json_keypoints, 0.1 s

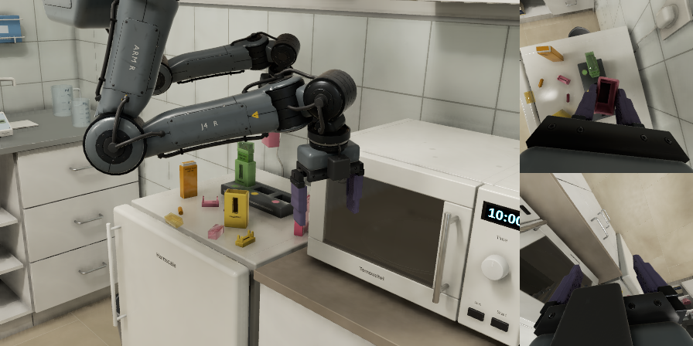R 252 -389 253, 10 7 -99, -98 16 -9, 94. L 535 240 279, 9 44 -90, 98 -20 0, 35. Base. Camera -318 -1089 615, 50 81 -31, 85 -52 2
{"right": {"points": [239.9, -397.7, 372.0, 307.7, -397.8, 257.8, 195.5, -380.2, 248.0]}, "left": {"points": [523.8, 187.6, 386.3, 561.8, 234.4, 278.8, 507.5, 245.5, 278.8]}, "base": [0.0, 0.0, 0.000]}

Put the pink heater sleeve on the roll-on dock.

{"right": {"points": [240.0, -397.7, 372.1, 307.9, -397.7, 257.9, 195.7, -380.1, 248.1]}, "left": {"points": [537.7, 149.0, 382.8, 563.1, 202.2, 275.4, 513.2, 202.5, 275.3]}, "base": [-0.1, -0.2, 0.000]}
